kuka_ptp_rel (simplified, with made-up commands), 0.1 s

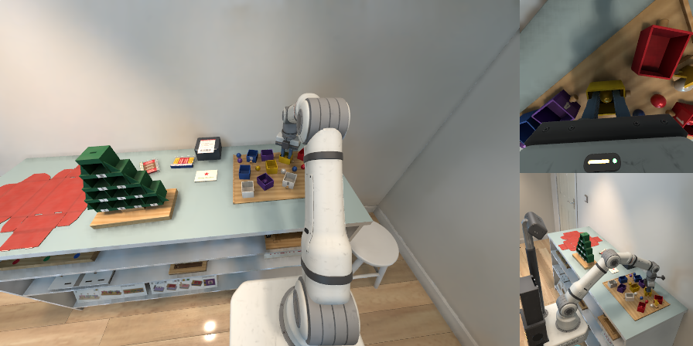R joints 5 40 79 0 61 26, 685 -57 29, 0 0 -100, -51 -86 0, 25. Torso joints 408. Base. Camera 6 142 584, 72 -7 -69, -9 -100 0

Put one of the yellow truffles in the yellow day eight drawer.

GRIP(29.8)
